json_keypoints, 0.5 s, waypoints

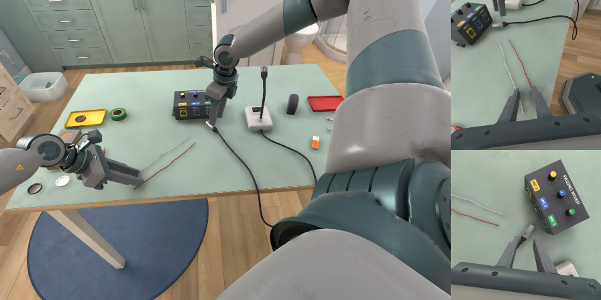R 591 -485 862, 19 6 -98, 28 -96 0, 39. L 596 -153 819, -11 -55 -83, -98 20 0, 33. Camera 112 -58 1398, 48 -47 -74, -70 -71 0
{"right": {"points": [568.3, -491.8, 979.3, 582.2, -456.6, 861.7, 599.1, -513.6, 861.6]}, "left": {"points": [609.0, -86.6, 917.7, 569.8, -147.9, 818.7, 621.8, -158.3, 818.7]}}

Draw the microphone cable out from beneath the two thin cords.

{"right": {"points": [573.7, -484.7, 968.3, 595.0, -456.1, 850.7, 598.7, -509.4, 850.5]}, "left": {"points": [611.7, -88.4, 959.5, 566.4, -149.8, 862.1, 625.3, -161.0, 860.3]}}
